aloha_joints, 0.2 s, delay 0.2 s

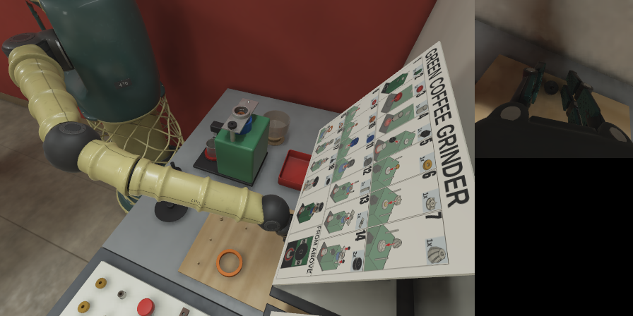R joints 90 0 68 51 -89 -27 17, 1048 247 801, 55 48 -68, 65 -76 0, 41. Torso joints 559. Camera 1130 -86 1491, -56 35 -75, 55 84 -2
[1.567, -0.001, 1.187, 0.887, -1.553, -0.468, 0.300, 0.36, 0.559]

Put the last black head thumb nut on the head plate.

[1.566, -0.001, 1.188, 0.886, -1.550, -0.470, 0.297, 0.13, 0.559]
